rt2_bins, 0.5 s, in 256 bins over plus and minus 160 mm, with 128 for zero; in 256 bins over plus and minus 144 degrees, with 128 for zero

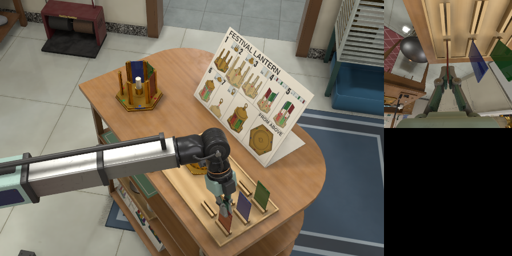R 246 -791 930, -25 -23 -94, 68 -73 0, 2. Camera -423 -776 2028, 66 9 -75, 16 -99 2

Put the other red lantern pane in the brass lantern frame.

0 162 156 164 130 127 136 255
